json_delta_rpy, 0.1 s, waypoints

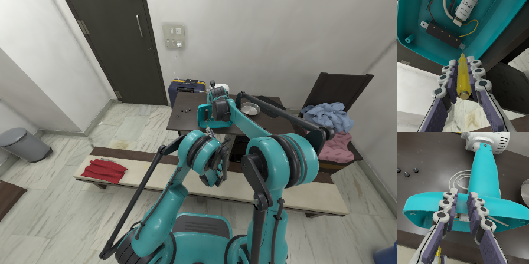R 769 -20 213, 72 4 -69, 7 -100 1, 17. L 648 -11 67, 94 28 -19, 6 -68 -73, 14. Camera 50 7 766, 64 6 -77, 9 -100 0

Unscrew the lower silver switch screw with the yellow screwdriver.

{"right": {"position": {"x": 0.0, "y": -1.1, "z": -1.8}, "rotation": {"roll": -0.3, "pitch": 0.5, "yaw": -0.3}}, "left": {"position": {"x": 1.9, "y": 0.1, "z": -0.5}, "rotation": {"roll": 0.2, "pitch": -0.2, "yaw": 0.1}, "grip": 0.00}}
